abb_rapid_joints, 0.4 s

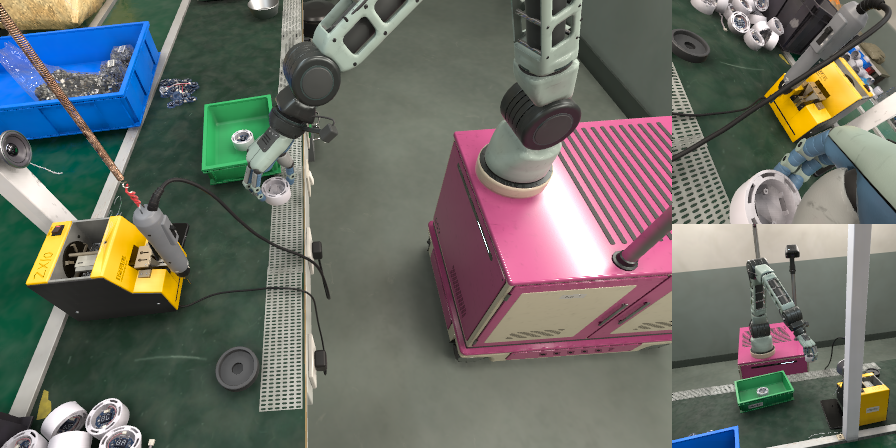R joints -7 16 12 109 8 19 -18, 857 147 115, 0 0 -100, 88 47 0, 46, tips 13 9 104, 20 68 105, 5 67 105, -8 36 48, -18 35 43. Camera 747 636 638, 0 -60 -80, -100 6 -4
MoveAbsJ [-6.7,16.3,12.4,109.0,8.4,18.6,-17.6], vmax, fine, tool0;
g_MoveTo 46.0;
Set_thumb [12.6,8.8,104.5];
Set_index [20.1,68.0,105.3];
Set_middle [4.8,66.7,105.3];
Set_ring [-8.3,35.8,47.7];
Set_little [-18.3,35.1,43.1];

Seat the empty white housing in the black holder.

MoveAbsJ [-20.0,13.5,5.5,111.9,0.7,17.6,-2.9], vmax, fine, tool0;
g_MoveTo 31.5;
Set_thumb [13.6,28.5,101.5];
Set_index [19.1,57.6,103.4];
Set_middle [4.9,57.3,102.5];
Set_ring [-8.3,35.1,48.2];
Set_little [-18.0,34.8,43.0];
